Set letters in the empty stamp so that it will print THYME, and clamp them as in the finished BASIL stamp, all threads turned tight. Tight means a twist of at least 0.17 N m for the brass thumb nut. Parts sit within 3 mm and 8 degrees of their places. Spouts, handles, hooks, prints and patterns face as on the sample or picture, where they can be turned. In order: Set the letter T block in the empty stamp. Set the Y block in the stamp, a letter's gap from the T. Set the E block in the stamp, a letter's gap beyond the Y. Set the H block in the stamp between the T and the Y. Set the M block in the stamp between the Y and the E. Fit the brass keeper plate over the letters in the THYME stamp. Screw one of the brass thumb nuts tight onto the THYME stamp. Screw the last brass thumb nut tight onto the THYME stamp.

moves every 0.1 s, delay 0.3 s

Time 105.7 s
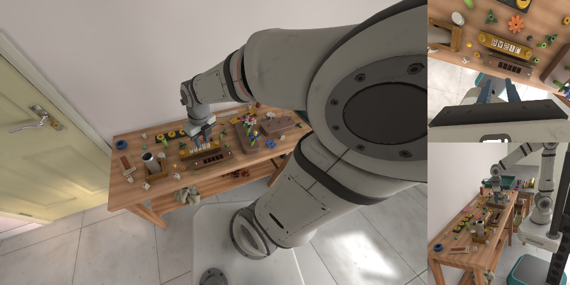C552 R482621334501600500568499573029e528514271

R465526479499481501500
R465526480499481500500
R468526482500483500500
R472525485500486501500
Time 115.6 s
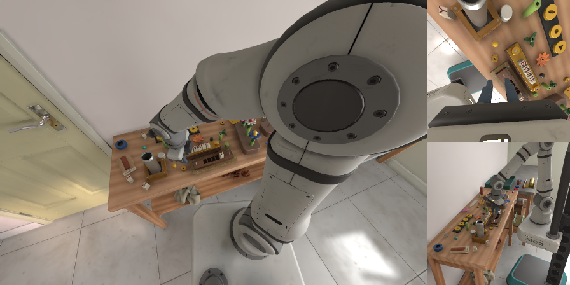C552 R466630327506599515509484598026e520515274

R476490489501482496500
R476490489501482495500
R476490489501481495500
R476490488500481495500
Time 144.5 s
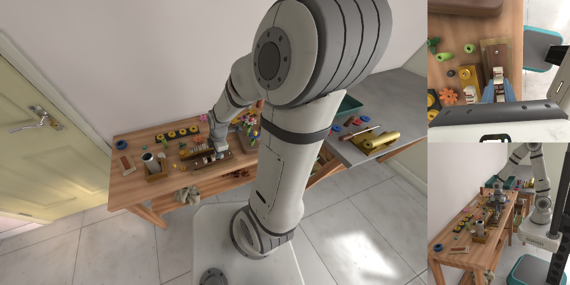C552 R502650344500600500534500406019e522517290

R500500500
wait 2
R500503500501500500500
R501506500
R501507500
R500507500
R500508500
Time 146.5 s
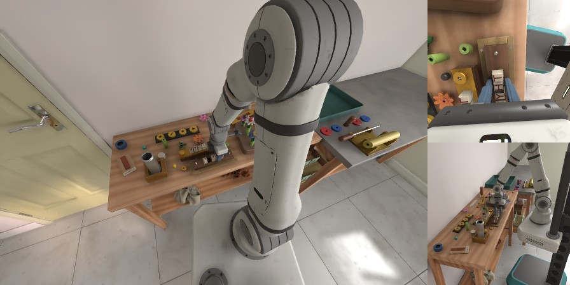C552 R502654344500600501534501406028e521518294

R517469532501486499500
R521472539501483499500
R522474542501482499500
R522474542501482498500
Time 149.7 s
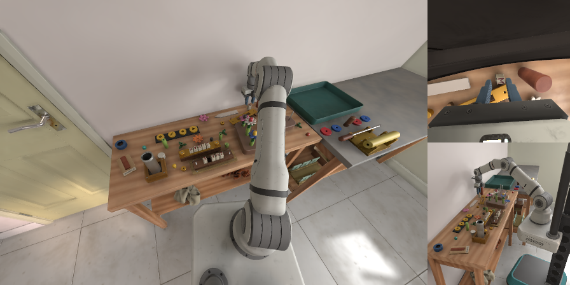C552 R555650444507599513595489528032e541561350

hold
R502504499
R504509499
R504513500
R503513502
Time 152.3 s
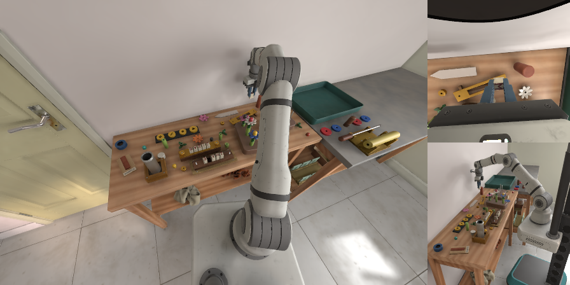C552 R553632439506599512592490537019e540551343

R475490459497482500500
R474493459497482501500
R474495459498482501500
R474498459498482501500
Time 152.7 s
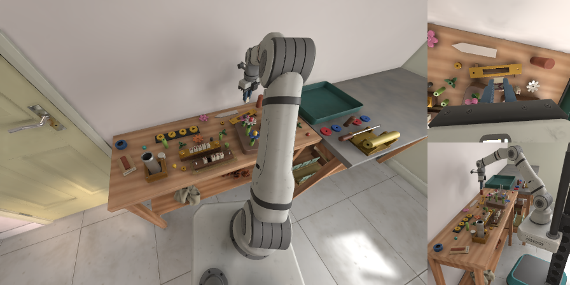C552 R542627422504599509579491561019e535537329

R475499459498482501500
R475502459498482501500
R475505459498482501500
R474509459498481501500
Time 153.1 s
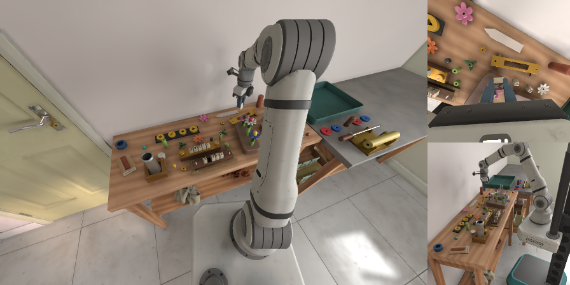C552 R530625402501600507557494582019e530526313

R474511459498481501500
R475512459498482501500
R475511459499482502500
R475512459499482502500
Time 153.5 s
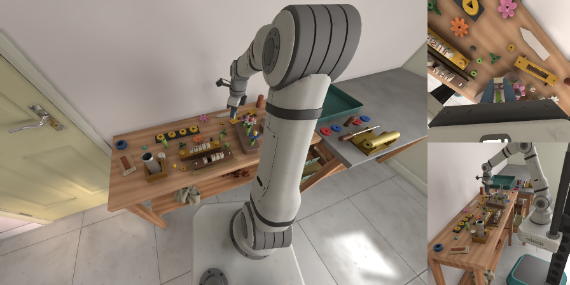C552 R519628384498600504532497595019e528521302

R475512459499482502500
R474512460499482502500
R474512459499482502500
R475512459499482502500
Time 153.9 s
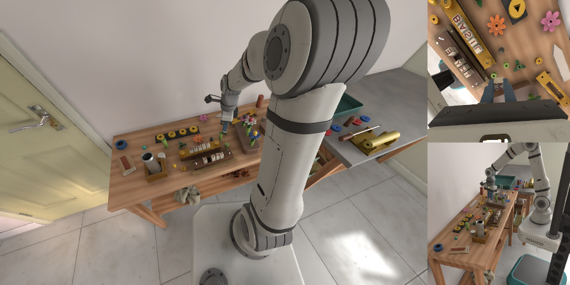C552 R509633369496600502509498600019e526518295

R476512460499483502500
R480516467499485502500
R485519476499489502500
R492521488500494501500
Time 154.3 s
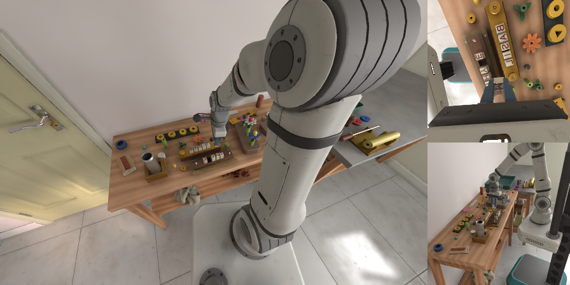C552 R498638351493600500482499598019e524516287

R497520496
R500513500
R500506501
R500502500
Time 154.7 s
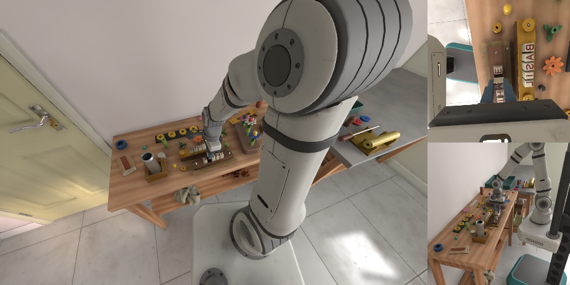C552 R492647340492600498465499594019e521517289

R500501500
hold
hold
hold
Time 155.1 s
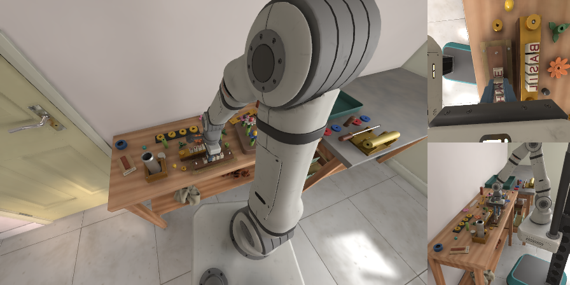C552 R491650340491600498465499594019e520518291

R500501500499500500500
R499502500498501500500
R499503500
R500505500
R500506500
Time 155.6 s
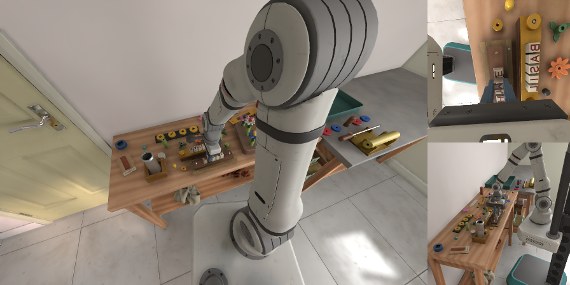C552 R491651340491600497466500594019e520518292

R500507500
R500507500
R500506500
hold
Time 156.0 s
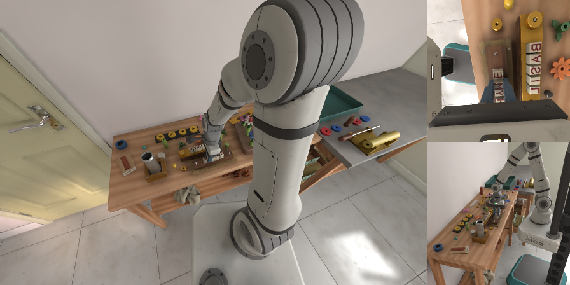C552 R491653340491600496466501594019e519519294

hold
R500501500500500500510
R500501500500500500509
hold
hold
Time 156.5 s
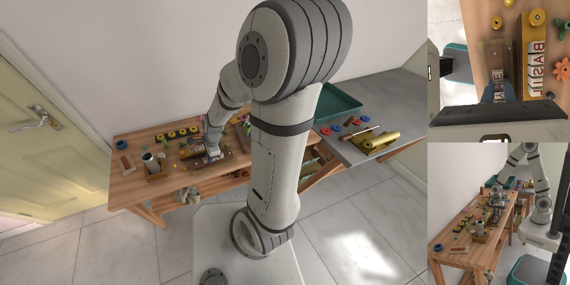C552 R491654340491600496466501594019e518519295

R500498500
R500490500
R501480501500499500526
R506470508
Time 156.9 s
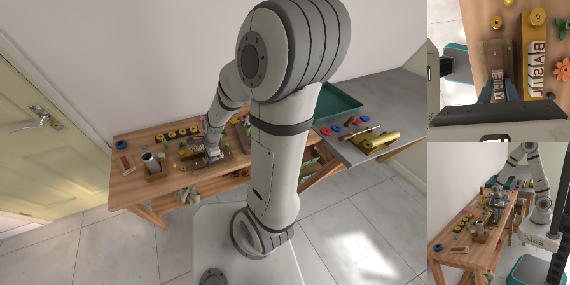C552 R491655340491600496466501594028e518519295

R512465518500499500500
R519469530501497499500
R525476538501496499500
R527480542501496499500
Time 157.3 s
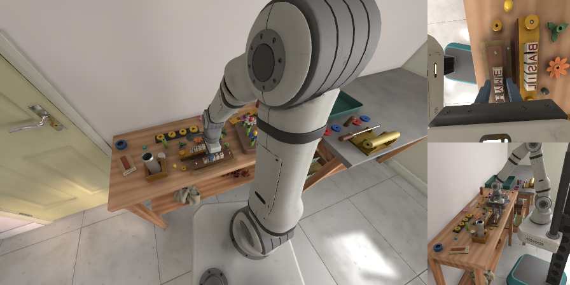C552 R492647342491600496466501594039e521517290

R527480542501496499500
R527480541501496498500
R527480541501497498500
R527480542501497498500
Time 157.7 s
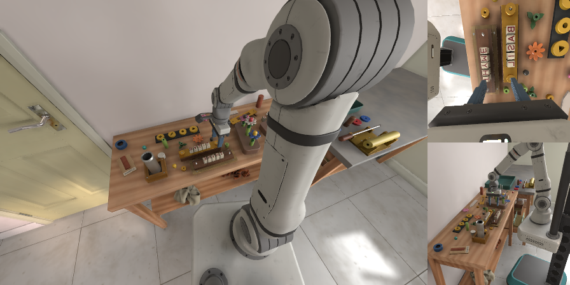C552 R502635357492600497461500592054e525517290

R528480542501496499500
R528480542501496499500
R527482542502496498500
R527488542502496498500
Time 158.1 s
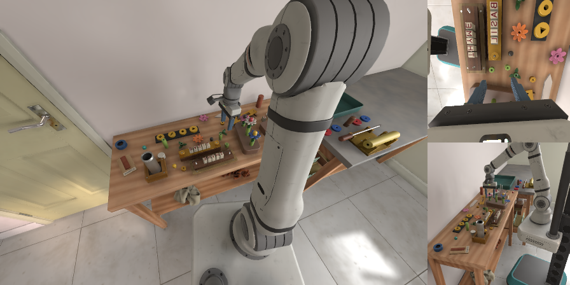C552 R515625377495600497456500590054e528520300

R528497543501496498500
R529508544501496499500
R528517543501496499500
R527522541501497498500
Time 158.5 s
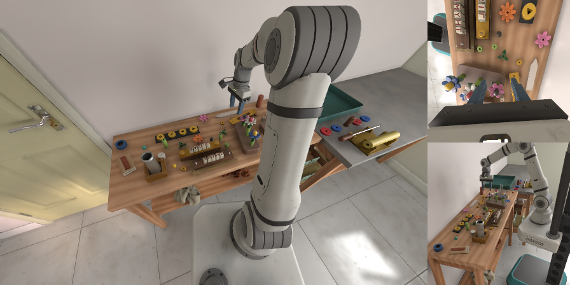C552 R527619395497600499450500587054e531525313

R525526538501497498500
R521534533502497499500
R517540526502497499500
R511542518
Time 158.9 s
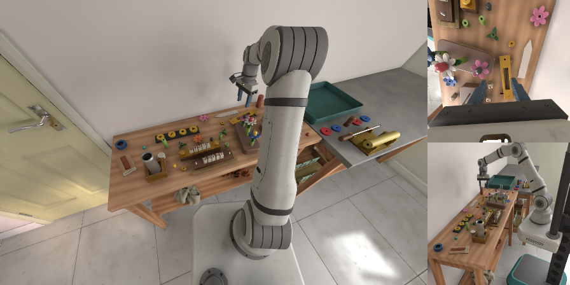C552 R538625411499600499446500584054e534533325

R507541511
R503533505
R501524501
R499513500
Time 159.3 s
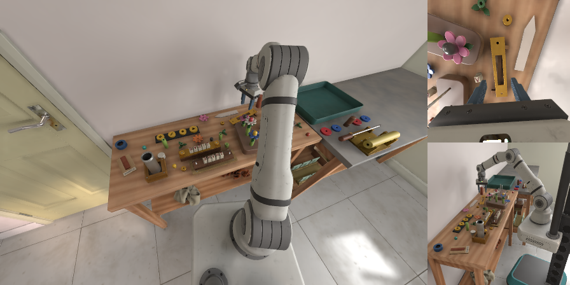C552 R545643423500600500443500582054e538547340

R500506499
R500502500
hold
hold
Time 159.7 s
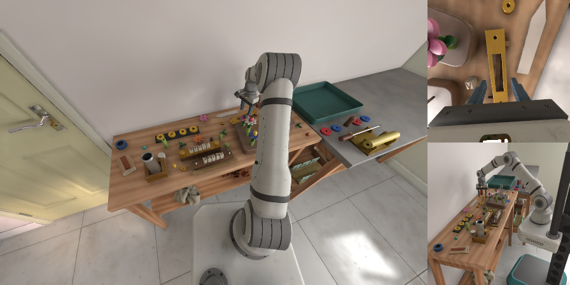C552 R546652424500600500443500582054e538550342

hold
hold
R499505499
R499510499500501499500
R499512499
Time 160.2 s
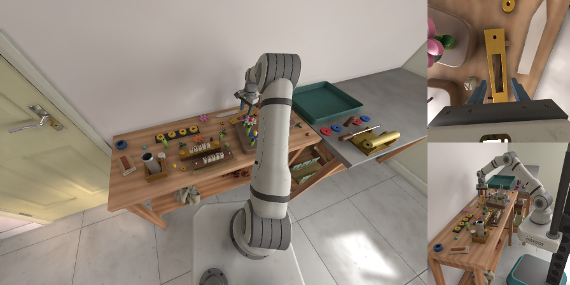C552 R546653424500600501443500582054e538550342

R500511500
R501510500
R501508500
R500505500
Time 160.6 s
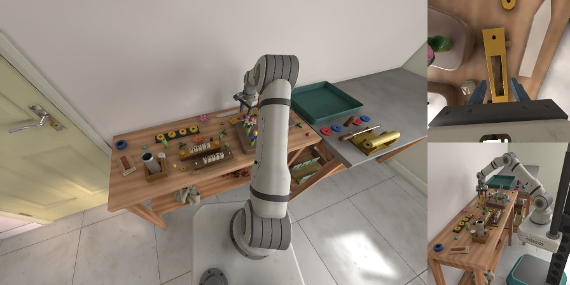C552 R546656424501600501443500582054e538551343

hold
hold
R500499500500500500479
hold
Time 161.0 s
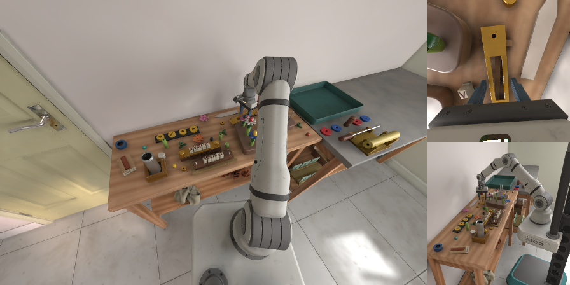C552 R546660424501600501443500582054e538553345

hold
hold
hold
hold
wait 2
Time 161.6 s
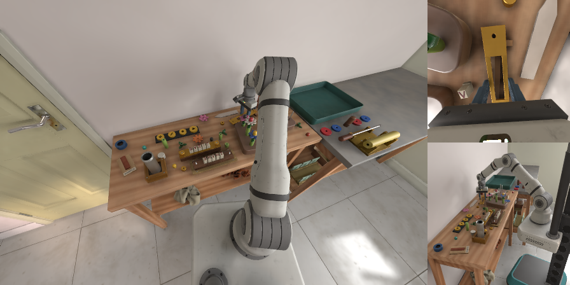C552 R546659424501600501443500582041e538553345

R500489499
R500477499
R500461500
R500451500
R500444499
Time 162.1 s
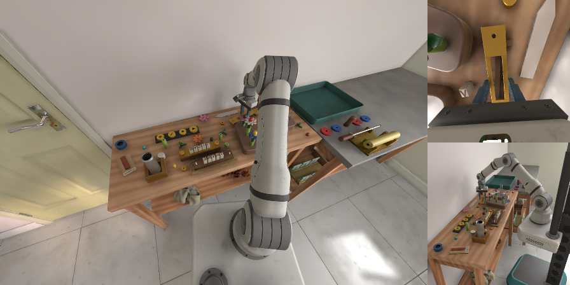C552 R546655424501600501443500582041e538551343

R498445496
R490455483500501500500
R481467468500503500500
R475475457500504500500
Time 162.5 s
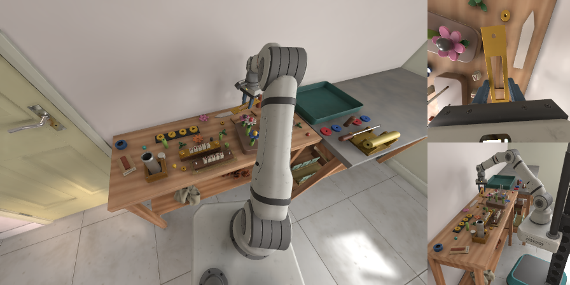C552 R546636424501600501444500583041e538545338

R474479455500504500500
R473483454499504501500
R473486453499504501500
R473492452500504500500
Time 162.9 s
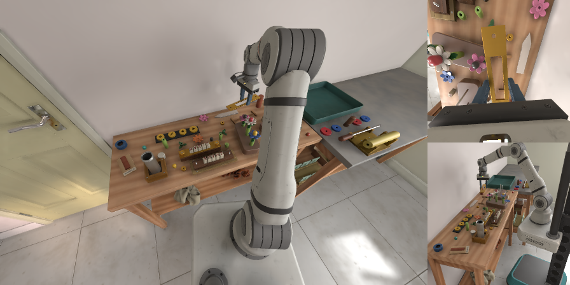C552 R537623410502600501447500585041e534533324

R472497451500505500500
R471499451499505501500
R472500452499504501500
R472502453499504500500
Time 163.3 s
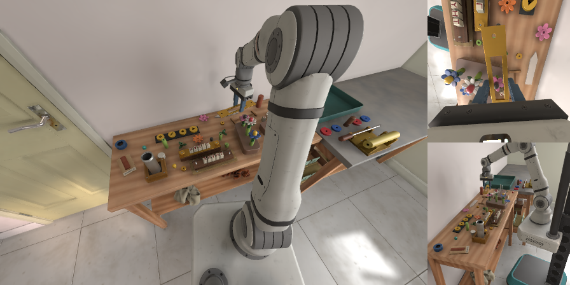C552 R526618390501600502452499588041e530523306

R473507453499504500500
R475518457500504501500
R477529461500504501500
R478535463499503500500
